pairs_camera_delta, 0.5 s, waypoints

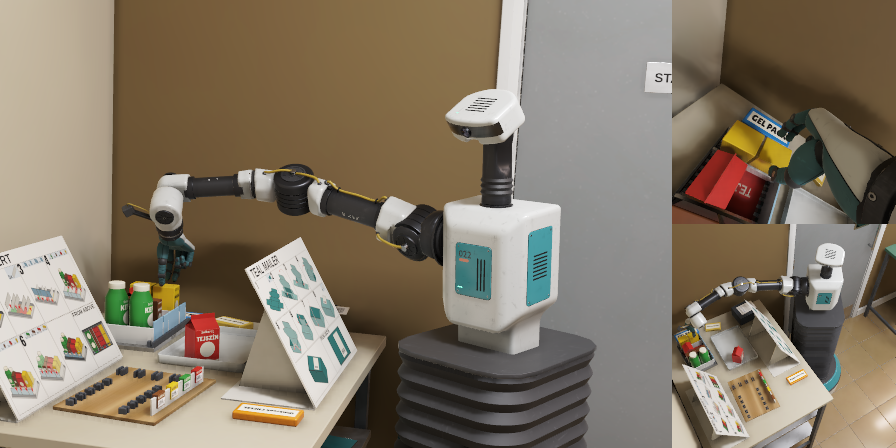R -421 135 2292, -14 98 16, 18 -13 97, 48, tips 15 15 124, 24 78 125, 6 79 125, -10 40 66, -21 39 59. Base. Camera 1470, 5 -99 -14

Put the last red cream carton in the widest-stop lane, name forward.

position x=+27 y=-1 z=-110 rotation rx=+3.2 ry=-12.6 rz=-5.9 grip=-33 thumb thumb_x=+0 thumb_y=+17 thumb_z=+0 index index_x=+0 index_y=-17 index_z=+0 middle middle_x=+0 middle_y=-18 middle_z=+0 ring ring_x=+0 ring_y=+0 ring_z=+0 little little_x=+0 little_y=+0 little_z=+0 | base forward=+0 left=+0 turn_left=+0.0
